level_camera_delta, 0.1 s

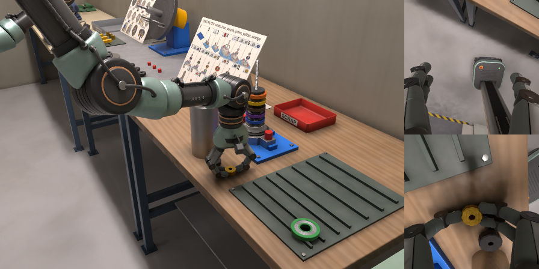R 58 548 787, 0 100 0, -97 0 -26, 22, tips 0 -21 129, 12 18 131, -12 18 131. L -446 370 1195, 0 100 0, 76 0 -65, 126, tips 0 75 145, 12 -74 147, -12 -74 147. Base. Camera 550, -1 48 88, 100 3 0

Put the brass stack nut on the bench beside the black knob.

R500500500500500500485t500507497i500494497m500494497 L500500500500500500500
